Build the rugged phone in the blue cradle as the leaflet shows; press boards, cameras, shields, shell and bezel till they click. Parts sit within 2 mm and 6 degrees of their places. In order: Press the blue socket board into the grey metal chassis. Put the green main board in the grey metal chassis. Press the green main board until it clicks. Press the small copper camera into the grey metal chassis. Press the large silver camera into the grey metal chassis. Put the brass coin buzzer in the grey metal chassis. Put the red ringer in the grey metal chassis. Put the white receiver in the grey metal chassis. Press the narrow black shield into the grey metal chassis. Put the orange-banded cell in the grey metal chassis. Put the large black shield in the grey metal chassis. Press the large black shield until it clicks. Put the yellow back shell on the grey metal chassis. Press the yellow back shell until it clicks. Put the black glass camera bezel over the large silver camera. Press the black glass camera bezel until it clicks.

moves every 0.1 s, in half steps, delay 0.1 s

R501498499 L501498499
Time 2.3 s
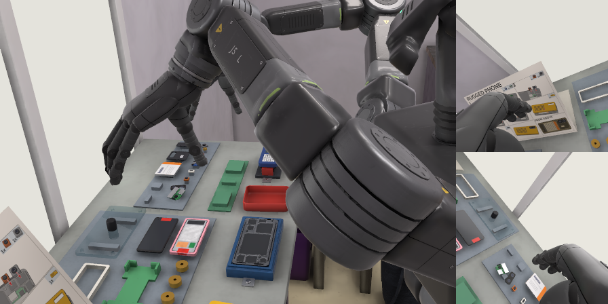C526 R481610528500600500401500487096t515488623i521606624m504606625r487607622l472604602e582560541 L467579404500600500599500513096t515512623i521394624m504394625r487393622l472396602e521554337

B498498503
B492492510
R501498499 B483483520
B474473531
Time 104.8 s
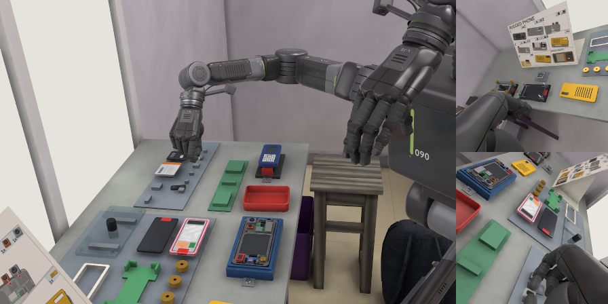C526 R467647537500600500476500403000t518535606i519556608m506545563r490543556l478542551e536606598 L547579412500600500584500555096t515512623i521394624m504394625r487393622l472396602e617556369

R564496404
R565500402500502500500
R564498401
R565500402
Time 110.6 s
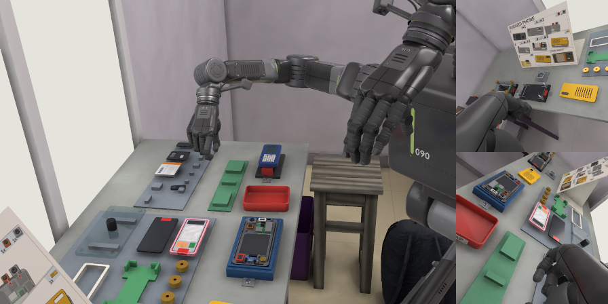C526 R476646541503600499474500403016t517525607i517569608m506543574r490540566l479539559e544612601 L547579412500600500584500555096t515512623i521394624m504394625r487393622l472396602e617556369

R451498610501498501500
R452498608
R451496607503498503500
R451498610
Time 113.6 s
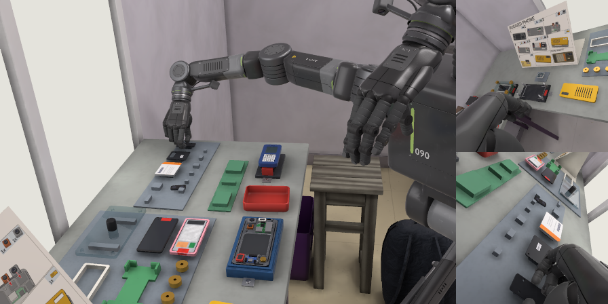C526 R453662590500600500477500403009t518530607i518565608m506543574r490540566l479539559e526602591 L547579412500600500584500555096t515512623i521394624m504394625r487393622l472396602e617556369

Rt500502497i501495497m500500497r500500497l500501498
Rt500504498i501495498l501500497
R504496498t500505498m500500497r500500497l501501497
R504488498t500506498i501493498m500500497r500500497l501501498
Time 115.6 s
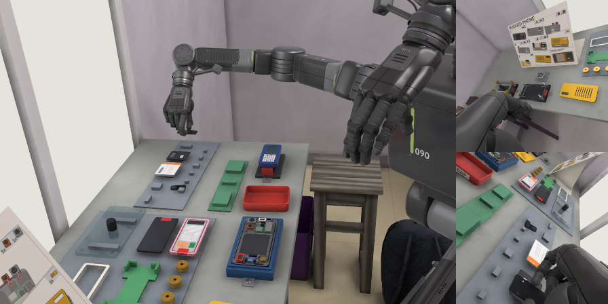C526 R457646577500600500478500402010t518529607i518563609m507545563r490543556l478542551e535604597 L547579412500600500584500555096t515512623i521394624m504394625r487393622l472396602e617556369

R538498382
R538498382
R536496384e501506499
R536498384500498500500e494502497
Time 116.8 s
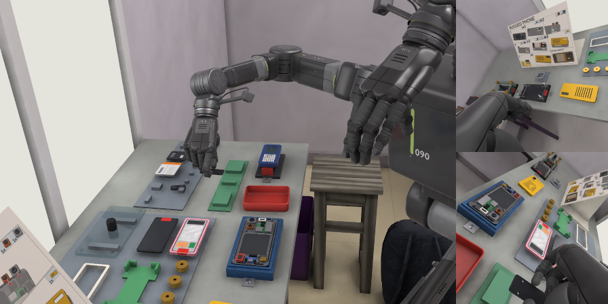C526 R477645513500600501479501402010t518529607i518563609m507545563r490543556l478542551e530602594 L547579412500600500584500555096t515512623i521394624m504394625r487393622l472396602e617556369

R538498385e443468453
R536496384499498501500e438464443
R538498385e438462435
R538500385e439464425
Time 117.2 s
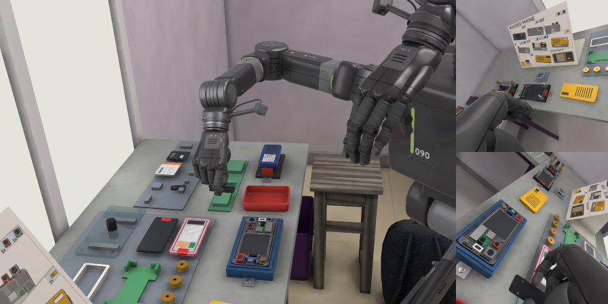C526 R484645491500600501479500402010t518529607i518563609m507545563r490543556l478542551e520597585 L547579412500600500584500555096t515512623i521394624m504394625r487393622l472396602e617556369

R538498385499500499500e443464417
R536496384e444464410
R536500387499500499500e449466402
R536506387499500499500
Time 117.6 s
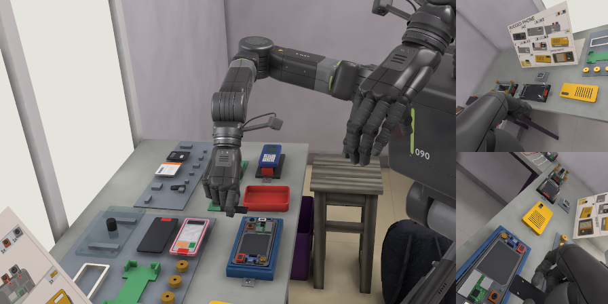C526 R491645469500600500480500402010t518529607i518563609m507545563r490543556l478542551e508590569 L547579412500600500584500555096t515512623i521394624m504394625r487393622l472396602e617556369

R534522398
R529538415497500497500i503486492
R519548444
R510544471497500497500
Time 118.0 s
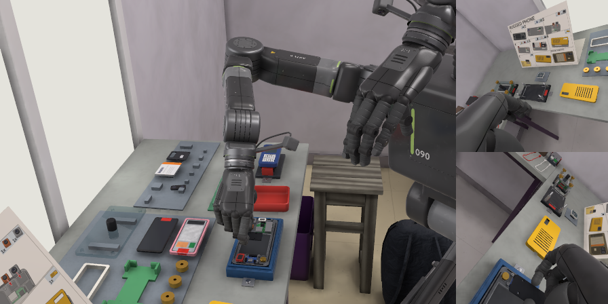C526 R497649450502600500480500402010t518529607i518563609m507545563r490543556l478542551e501587551 L547579412500600500584500555096t515512623i521394624m504394625r487393622l472396602e617556369

R504530490
R503514500
R501502501500500500500
hold
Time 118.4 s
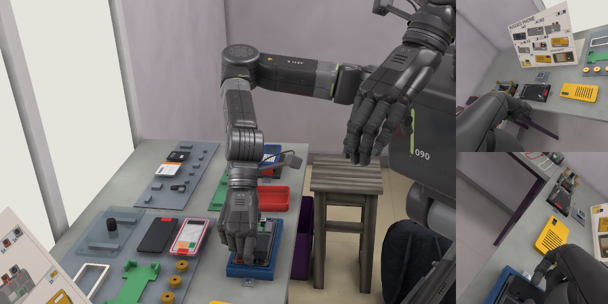C526 R498656446503600499480500402010t517529607i518563609m507545563r490543556l478542551e499589547 L547579412500600500584500555096t515512623i521394624m504394625r487393622l472396602e617556369

hold
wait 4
R501498501
hold
hold
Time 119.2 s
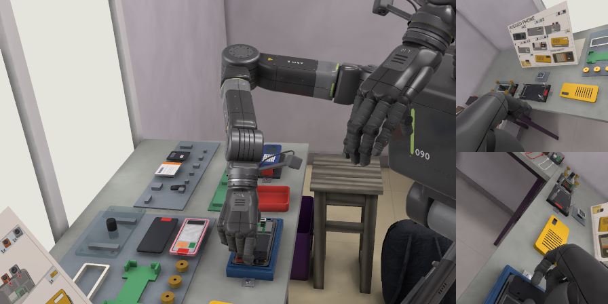C526 R498656446503600499480500402010t517529607i518563609m507545563r490543556l478542551e499589547 L547579412500600500584500555096t515512623i521394624m504394625r487393622l472396602e617556369

R499498501500502497500
R496498502500504494500
R496500502
R499504501
R501508501
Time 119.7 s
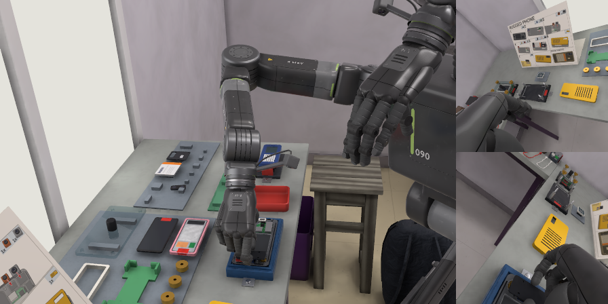C526 R497656446506600499478500402010t517529607i518563609m507545563r490543556l478542551e499590547 L547579412500600500584500555096t515512623i521394624m504394625r487393622l472396602e617556369

R501510501e500496497
R503514500e498502496
R503522500e497508494
R501530501e497512494
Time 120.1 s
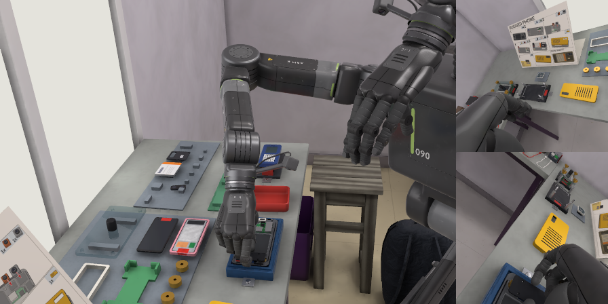C526 R497657446505600498478500402010t517529607i518563608m507545563r490543556l478542551e499590547 L547579412500600500584500555096t515512623i521394624m504394625r487393622l472396602e617556369

R503538503501500499500
R503536503
R503530503
R501520501i502486495
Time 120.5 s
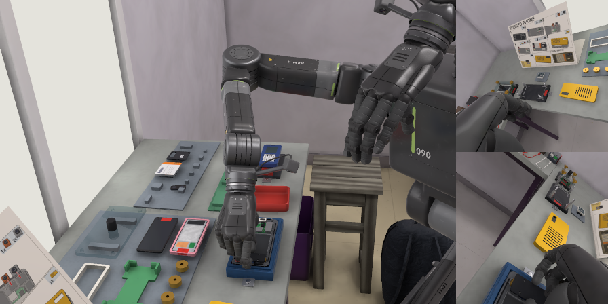C526 R497659446505600497478498402010t517529605i518564606m507545563r490543556l478542551e499590547 L547579413500600500584500555096t515512623i521394624m504394625r487393622l472396602e617556369

R501508501
R501498501
R501492501
hold
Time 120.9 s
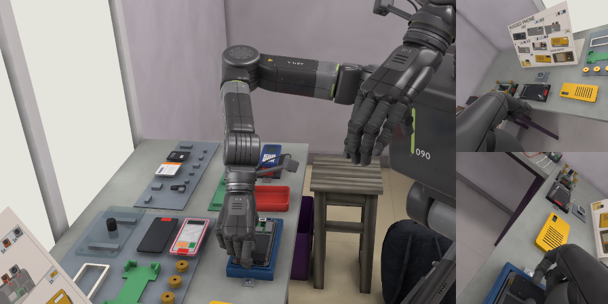C526 R497658446506600498478500402010t517529606i518563607m507545563r490543556l478542551e499590547 L547579412500600500584500555096t515512623i521394624m504394625r487393622l472396602e617556369

Rt501509496i501490496
Rt501506497i501493497m500500502r500499501l501499501
Rt501504498i501494498m500500504r500499503l501499502
Ri501494498m500499504r500499504l501498503
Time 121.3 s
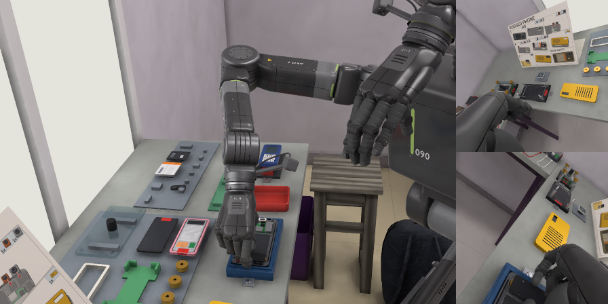C526 R497658446506600499478500402010t517529607i518563608m507544563r490543556l478542551e499590547 L547579412500600500584500555096t515512623i521394624m504394625r487393622l472396602e617556369

hold
R501496501m500500503r500499502l500499502
R501492501
Rm500500502r500500501l500500501
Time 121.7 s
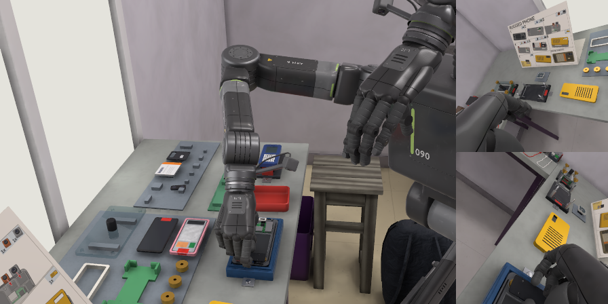C526 R497658446506600499478500402009t517529607i518563609m507544567r490541560l479540554e499590547 L547579412500600500584500555096t515512623i521394624m504394625r487393622l472396602e617556369

hold
R503496500r500500501
hold
hold
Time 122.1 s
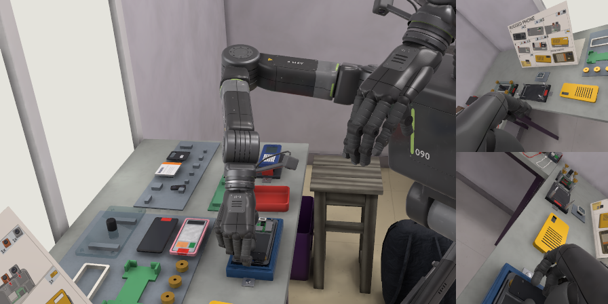C526 R497657446506600499478500402009t517529607i518563609m506544569r490541561l478540555e499590547 L547579412500600500584500555096t515512623i521394624m504394625r487393622l472396602e617556369

R501500499
R501502499i500496498
Rt500501499i500498499
Rt500499500i500501500
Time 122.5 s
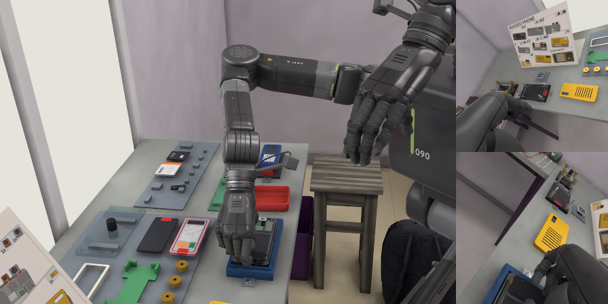C526 R497657446506600499478500402009t517529607i518563609m506544569r490541562l478540555e499590547 L547579412500600500584500555096t515512623i521394624m504394625r487393622l472396602e617556369

Rt500498500
Rt500497500i500502500
Rt500495500i500506500m500500501r500500501l500500501
Rt500497499i499505499m500500503r500500502l500500502
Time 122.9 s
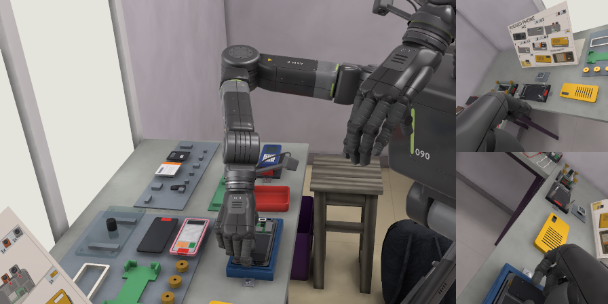C526 R497657446506600499478500402012t517527607i518564609m507544569r490541562l478540555e499590547 L547579412500600500584500555096t515512623i521394624m504394625r487393622l472396602e617556369

Rm500500504
Rr500500502l500500502
R501490501r500500502
R501480501500502500500m500500501
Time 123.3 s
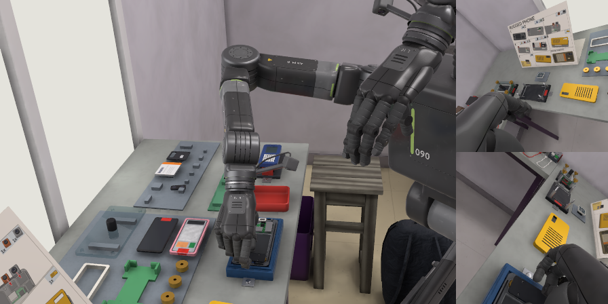C526 R497657446506600499478500402017t517524606i517569608m506544573r490541564l478540557e499590547 L547579412500600500584500555096t515512623i521394624m504394625r487393622l472396602e617556369

R500462503500510500500r500500502l501500501
R498450509501518501500t499497500i499503500r500499501
R488438527501528501500t499492501i499509500e512468528
R479436549501536501500t498487507i498514507l500499501e522468547
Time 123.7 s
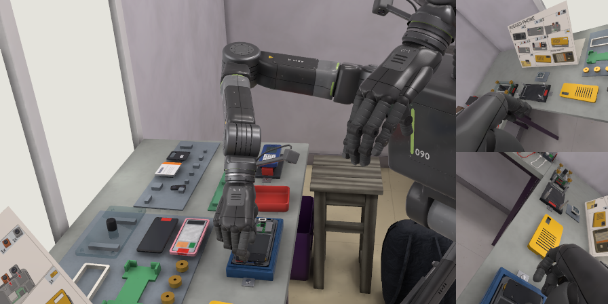C526 R496652447506600499473500404018t517524606i517569608m506544574r490541566l479540559e500588548 L547579412500600500584500555096t515512623i521394624m504394625r487393622l472396602e617556369

R465448576501540501500t498485513i498517515
R457466594504540501500t499484516i499514516
R451484604504538501500t502482512i500516510
R448492607504540501500t503484505i501514502
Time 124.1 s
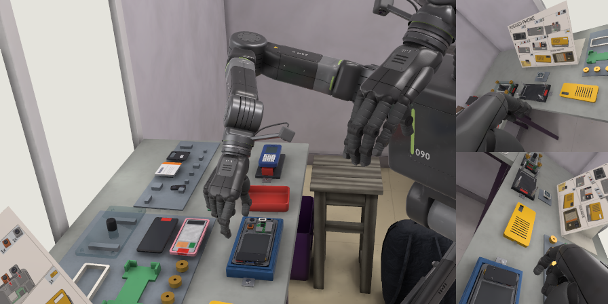C526 R491642459505600498451501413044t515507619i514589622m506544574r490540566l479539560e504584560 L547579412500600500584500555096t515512623i521394624m504394625r487393622l472396602e617556369

R448498610503540500500t500490500i501510499e543522577
R449498608503540500500t498494499
R449498608501540501500i500502500
R451498607503540503500
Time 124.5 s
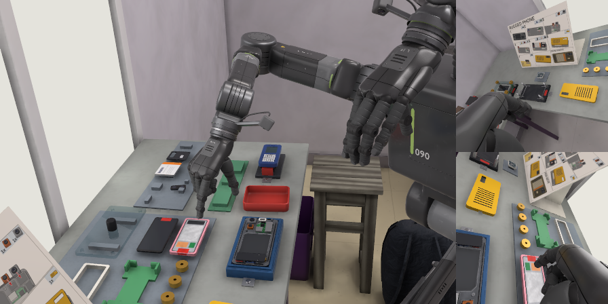C526 R480642479504600499430502428067t516491624i515603624m506544574r490540566l479539560e512589575 L547579412500600500584500555096t515512623i521394624m504394625r487393622l472396602e617556369

R448496607503540503500
R448496607503540503500
R448496607503540503500
R449498608503540503500
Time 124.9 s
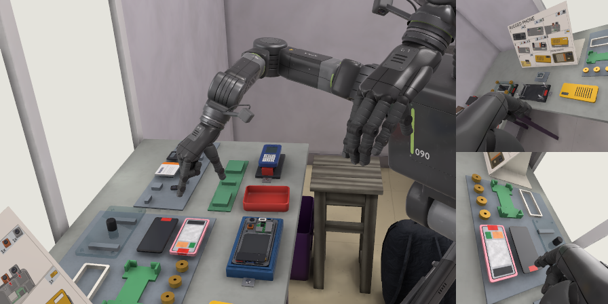C526 R470642499503600499414502449069t515489624i515604624m506544574r490540566l479539560e521595586 L547579412500600500584500555096t515512623i521394624m504394625r487393622l472396602e617556369

R449498605503538500500
R449498605501540501500
R449498605501540501500
R449498605503540503500
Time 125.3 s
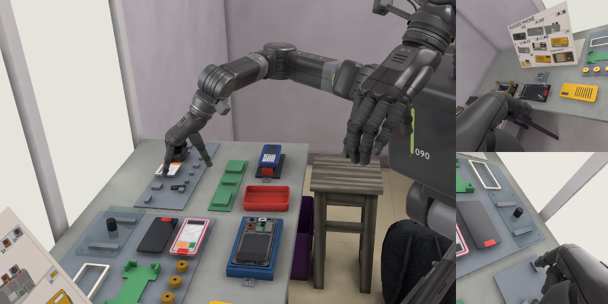C526 R460642520502600499404502472069t515489624i515604624m506544574r490540566l479539560e528600592 L547579412500600500584500555096t515512623i521394624m504394625r487393622l472396602e617556369

R449498605503540503500
R449502605501540501500
R455512597501540501500
R462524579501538501500
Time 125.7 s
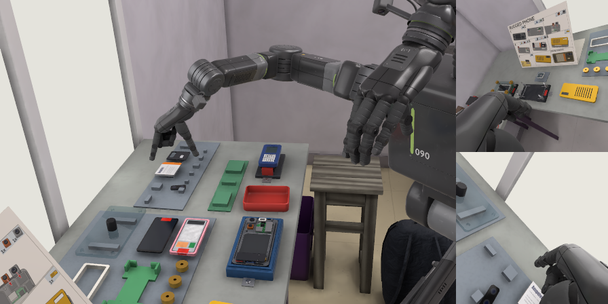C526 R450642540501600499400501498069t515489624i515604624m506544574r490540566l479539560e532603595 L547579412500600500584500555096t515512623i521394624m504394625r487393622l472396602e617556369

R475528551503534503500
R487528526501526501500
R496516507501514501500
R500508503501506501500
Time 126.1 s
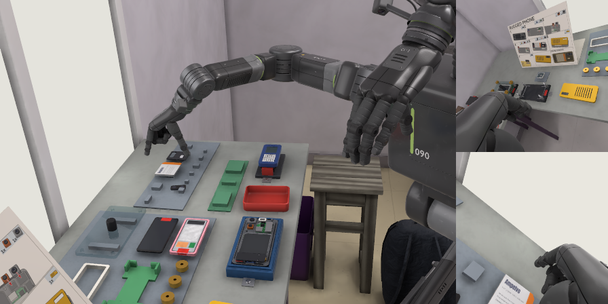C526 R445647551500600500402500520069t515489624i515604624m506544574r490540566l479539560e532603595 L547579412500600500584500555096t515512623i521394624m504394625r487393622l472396602e617556369

hold
hold
hold
hold
hold
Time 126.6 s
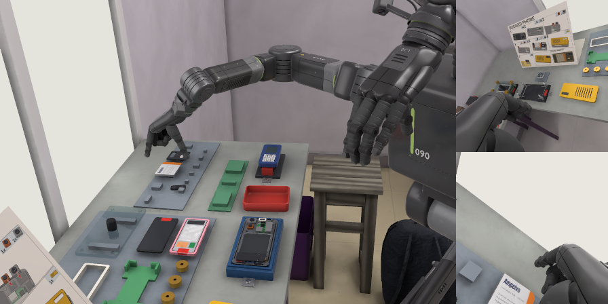C526 R445648552500600500403500523069t515489624i515604624m506544574r490540566l479539560e531603595 L547579412500600500584500555096t515512623i521394624m504394625r487393622l472396602e617556369

R503496497
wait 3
Rm500500501
Ri502501500m499501512
Rt500499500i505501500m498511532
Rt500498500i507502500m499539547
Ri506502500m501559538
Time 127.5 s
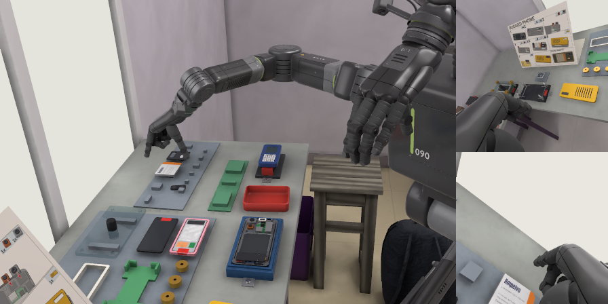C526 R445648552500600500403500523072t515489623i519604625m505547596r490540566l479539560e531603595 L547579412500600500584500555096t515512623i521394624m504394625r487393622l472396602e617556369

Rm502548519
Rt500499500m502529503
Rm500511499
hold
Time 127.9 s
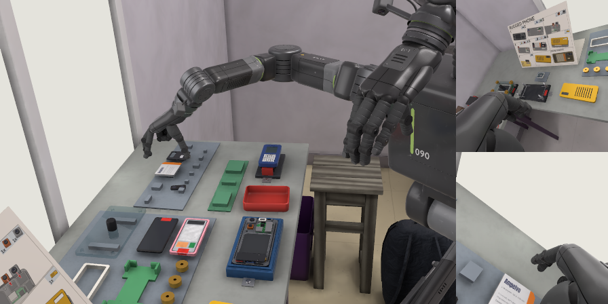C526 R445648552500600500403500523096t515487623i523605625m507603625r490540566l479539560e531603595 L547579412500600500584500555096t515512623i521394624m504394625r487393622l472396602e617556369

Rm500502500
Rt500502501i501498501m500498501
R501500499t500507502i501492501m500491501
R501502499t500511502i500488501m500488500
R501508499t500512501i500489500m500489500
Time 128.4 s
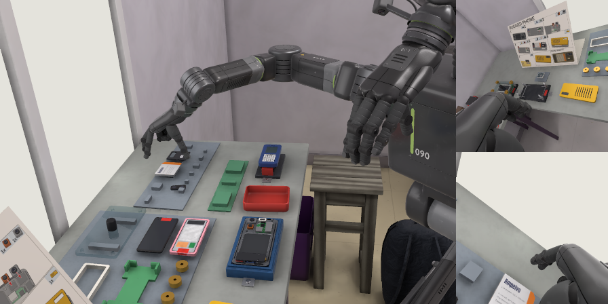C526 R445648552500600500403500523096t515490624i524602626m506603626r490540566l479539560e531603595 L547579412500600500584500555096t515512623i521394624m504394625r487393622l472396602e617556369

R501512499t500511500i500490500m500489500
R501516499t500509500i500497500m500495500
R501518499t500502500i500496500m500495500
R501516499i500502500m500500499
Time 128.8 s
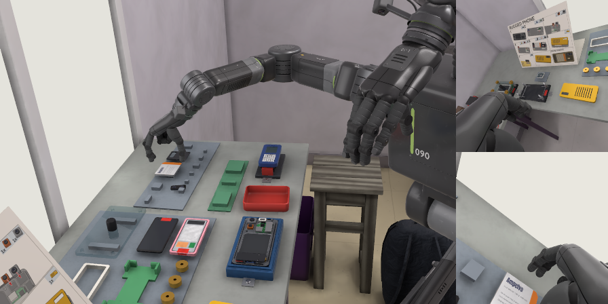C526 R444650552500600500403500523072t515503625i524589626m506590626r490540566l479539560e531603595 L547579412500600500584500555096t515512623i521394624m504394625r487393622l472396602e617556369

R501514499499500499500t500502500i500499500m500498500l500500499
R501510499t500498500i500501500l501500500
R503508497t500502499i500498499
R503510497t500501500i500501500m500499500
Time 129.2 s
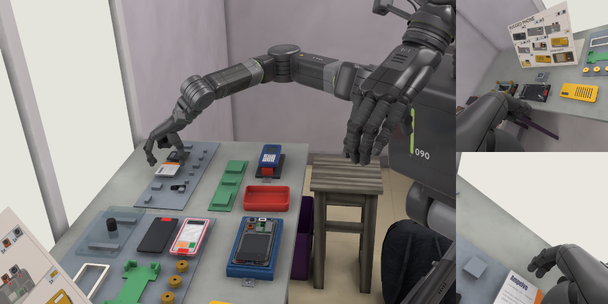C526 R444654551500600500403500523068t515505625i524589626m506588625r490540566l479539559e531603595 L547579412500600500584500555096t515512623i521394624m504394625r487393622l472396602e617556369

R504516498t500506500i500498500m500497499r500501498l500501499
R503518500t500501500i500499500m500500499r499500500l499500500
R500512500t500503500i500497500m500498500
Rt500499500i500499500m500501501r500500501l500500501
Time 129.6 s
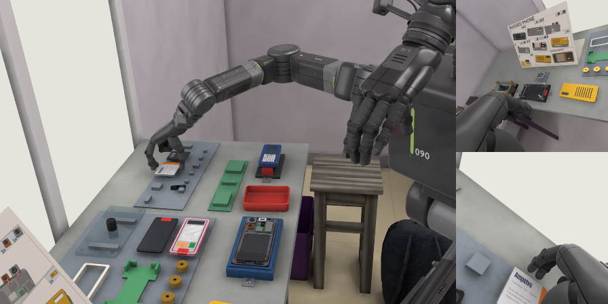C526 R445657551501600500403501523063t515508625i524587626m506585625r490540565l479539559e531603595 L547579412500600500584500555096t515512623i521394624m504394625r487393622l472396602e617556369

R501498499
Rm500501500
Rt500503500i500496500m500495500
hold
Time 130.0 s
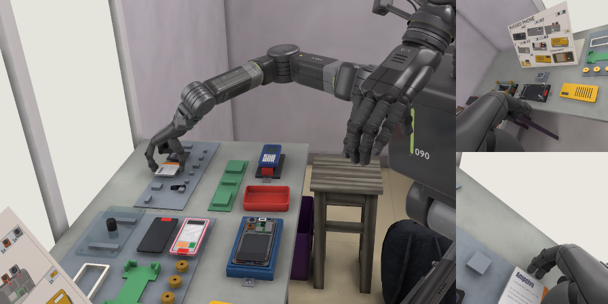C526 R444658551501600500403501523064t515507625i524586626m506586626r490540566l479539560e531603595 L547579412500600500584500555096t515512623i521394624m504394625r487393622l472396602e617556369

Ri500496500m500495500
Rt500503500i500495500m500495500
Rt500503500i500495500m500495500
Rt500503500i500495500m500494500
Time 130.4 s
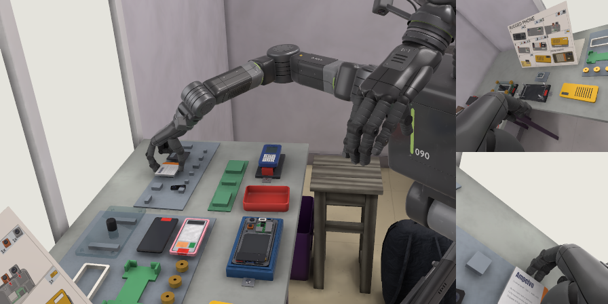C526 R444658551501600500403501523056t515510625i524581626m506581626r490540566l479539560e531603595 L547579412500600500584500555096t515512623i521394624m504394625r487393622l472396602e617556369

Rt500500499i500499500m500499500
Rt500505499i500498499m500498499r500500499l500500499
Rt500511499i500497499m500497498r500500497l500500497
Rt500513499i500495499m500495498l501500497
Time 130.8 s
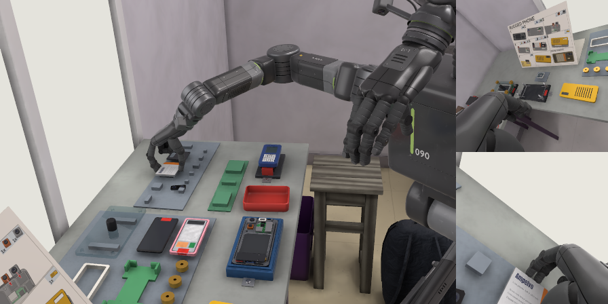C526 R444658551501600500403501523053t515510624i524579625m506578626r490540566l479539559e531603595 L547579412500600500584500555096t515512623i521394624m504394625r487393622l472396602e617556369

R501494499r500500497
R501488499t501512499i499493500m500493499r500500497l501501498
R501476499l501500498
R503462500r500500497l500500498
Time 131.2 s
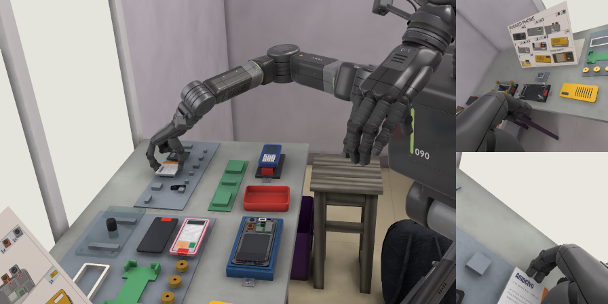C526 R444657551501600500403501523052t515512624i524578625m506578625r490540562l479540556e531603595 L547579412500600500584500555096t515512623i521394624m504394625r487393622l472396602e617556369

R503458500i500494499r500500497l500500498
R503472500
Rt501513499r500501497l500501498
hold
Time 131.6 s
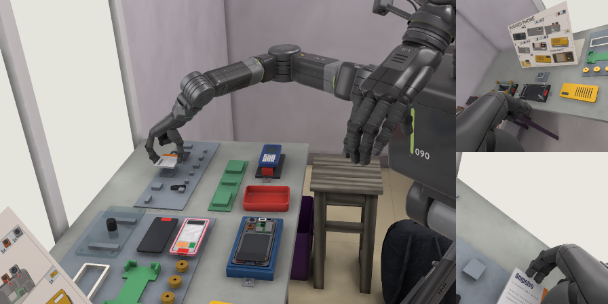C526 R445651551500600500403500523051t515511624i524578625m506578625r490540559l479540554e531603595 L547579412500600500584500555096t515512623i521394624m504394625r487393622l472396602e617556369

hold
Rr499501499l500501498
R501496499
R505482494
R509464487r500502499
R521452465
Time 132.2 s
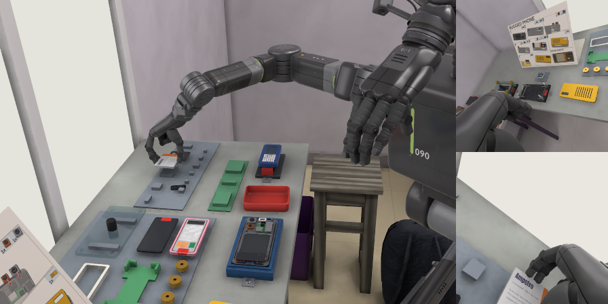C526 R445651551501600500403501523051t515511624i524578625m506578625r490542557l478542551e531603595 L547579412500600500584500555096t515512623i521394624m504394625r487393622l472396602e617556369

R536452440
R549464417501498501500
R557478403
R562490397
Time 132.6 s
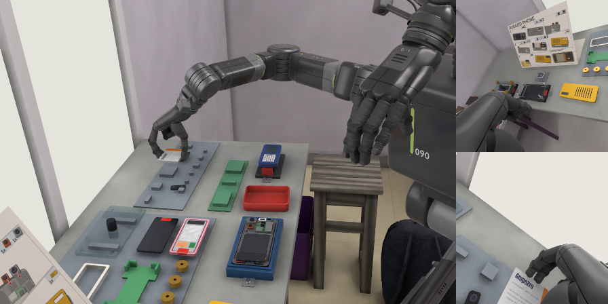C526 R450643542500600500403500523051t515511624i524578625m506578625r490543556l478542551e529601593 L547579412500600500584500555096t515512623i521394624m504394625r487393622l472396602e617556369

R565496394
R565498394e456478462
R563498393499498499500e451470453 Le500498500
R563498393e447468446
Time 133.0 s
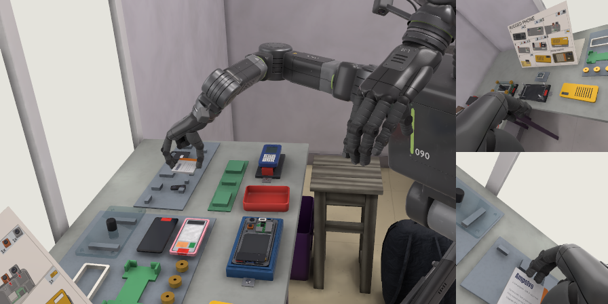C526 R461642523499600500402499522051t515511624i524578625m506578625r490543556l478542551e523599588 L547579412500600500584500555096t515512623i521394624m504394625r487393622l472396602e617556369

R564498395e445468436
R565498394e442470422
R565498394e443468415
R564498395500498500500e446468405
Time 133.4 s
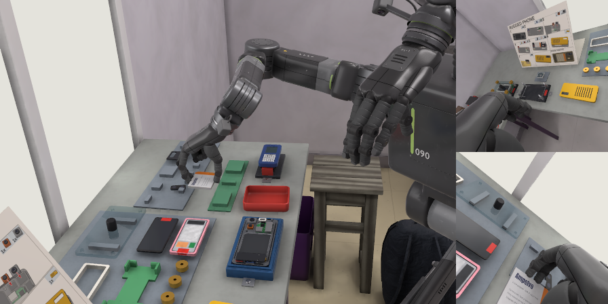C526 R473642503500600500402500521051t515511624i524578625m506578625r490543556l478542551e512592576 L547579412500600500584500555096t515512623i521394624m504394625r487393622l472396602e617556369

R562498397e450470397
R565498394e454472387
R566498395e461476380
R565500394e468480375
